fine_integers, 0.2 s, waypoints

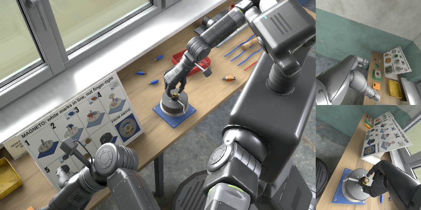R 364 -167 127, -1 0 -100, 57 82 -1, 15, tips 15 26 124, 15 68 125, 6 44 73, -10 40 66, -21 40 59. L 376 479 462, 76 -1 -65, 11 -98 14, 96, tips 15 12 123, 21 -106 124, 4 -106 125, -13 -107 122, -28 -104 102. Base. Camera -7 601 1237, 30 -50 -81, -87 -49 -2
36383,-16669,12692,-9288,-29945,105,1550,1479,2569,12436,1533,6816,12539,649,4422,7307,-975,3988,6568,-2103,3956,5910,37637,47903,46190,27717,2519,12706,9600,1501,1197,12309,2112,-10564,12424,395,-10618,12530,-1256,-10691,12154,-2815,-10438,10222,0,0,0

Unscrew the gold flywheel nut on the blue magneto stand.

36377,-16721,12660,-13857,-28121,89,1533,1490,2550,12438,1526,6799,12534,567,4335,7362,-977,3993,6598,-2160,3953,5853,37586,47862,46205,27715,2524,12696,9600,1500,1195,12310,2112,-10563,12425,394,-10616,12531,-1257,-10692,12153,-2816,-10437,10222,-3,9,1
